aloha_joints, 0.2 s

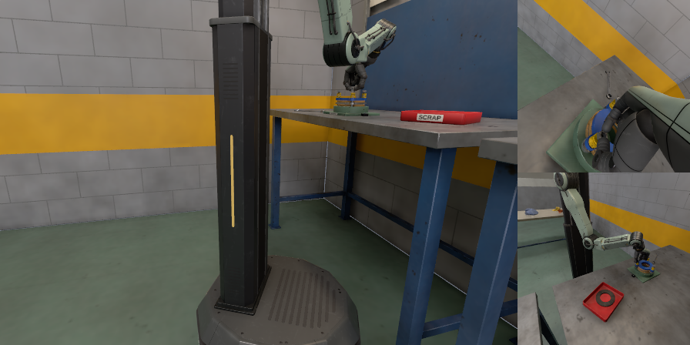R joints -61 19 96 34 -96 -57, 233 517 965, 0 0 -100, -60 80 0, 4, tips 22 39 128, 24 70 131, 8 54 76, -14 52 68. Torso joints 746. Base. Camera 151 -890 942, -24 94 -26, 97 25 1
[-1.057, 0.330, 1.667, 0.589, -1.682, -1.002, 0.03, 0.022, 0.039, 0.128, 0.024, 0.070, 0.131, 0.008, 0.054, 0.076, -0.014, 0.052, 0.068, 0.746, 0.000, 0.000, 0.000]

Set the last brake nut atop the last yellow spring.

[-1.083, 0.250, 1.778, 0.471, -1.568, -0.747, 0.00, 0.023, 0.046, 0.126, 0.025, 0.062, 0.127, 0.008, 0.054, 0.076, -0.014, 0.052, 0.068, 0.746, 0.000, 0.000, 0.000]
